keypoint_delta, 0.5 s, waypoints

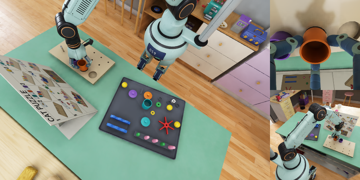R -224 620 435, -1 100 0, 29 0 -96, 44, tips 0 -30 146, 27 15 146, -25 15 146. Base. Camera 688, 13 90 42, 99 -14 0

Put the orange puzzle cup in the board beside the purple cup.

R499512500504501485496501513t500513496i484491494m516492494
